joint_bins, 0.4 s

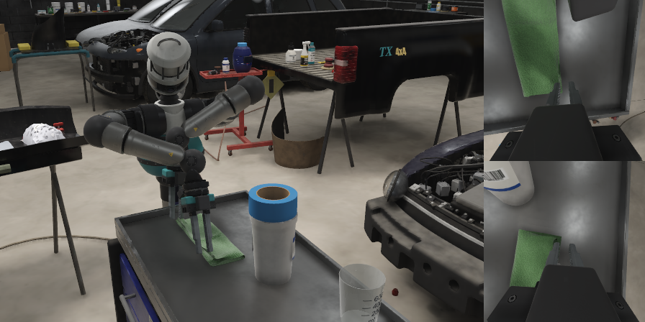R joints 107 27 -116 88 79 -64 62, 558 -107 1155, 46 -8 -88, 3 -99 11, 19. L joints 119 4 -114 109 101 -56 102, 331 -103 1150, 17 -13 -98, 3 -99 14, 16. Torso joints 414. Camera 1620 -517 1828, -84 41 -36, 44 90 -1

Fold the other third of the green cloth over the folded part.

159 161 137 179 139 103 135 137 154 162 143 161 150 114 123 135 128
